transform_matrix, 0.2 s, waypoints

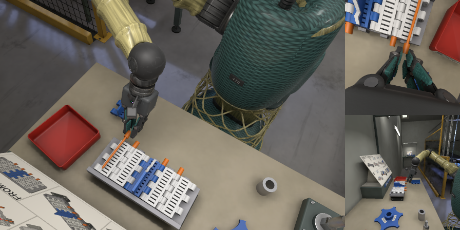R 614 -122 76, 31 5 -95, 16 -99 0, 12. Camera 837 137 762, -42 -25 -87, -64 77 8
matrix: 0.936 0.155 0.314 0.614 0.146 -0.988 0.052 -0.122 0.319 -0.003 -0.948 0.076; gripper: 0.012

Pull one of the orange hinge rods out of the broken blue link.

matrix: 0.934 0.155 0.322 0.617 0.147 -0.988 0.051 -0.123 0.326 0.000 -0.945 0.070; gripper: 0.000
